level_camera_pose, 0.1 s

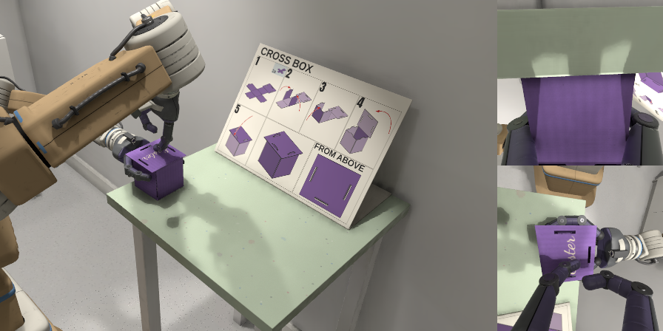R -174 548 898, -19 96 18, -72 -26 64, 2, tips 0 -7 150, 0 11 108. L -155 598 867, 75 0 -66, 66 1 75, 76, tips 0 47 146, 0 -45 146. Base. Camera 1454, 4 55 83, 100 -7 0
R457637474481596518428474564002t500500500i500500500 L461649467575500434566501575076t500500500i500500500 B500500500

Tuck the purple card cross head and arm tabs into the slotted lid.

R457638474481597518428474564002i500501500 L461649467575500434566501575061t500487499i500517499
